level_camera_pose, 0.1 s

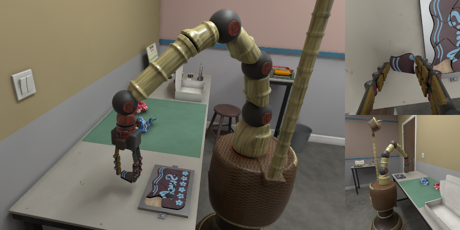R -138 576 698, -1 100 0, 95 1 -32, 60. Base. Camera 653, 2 43 90, 100 -5 0
R465644425499600500595501468060 B500500500

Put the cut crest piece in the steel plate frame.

R478645415500600500599500486057
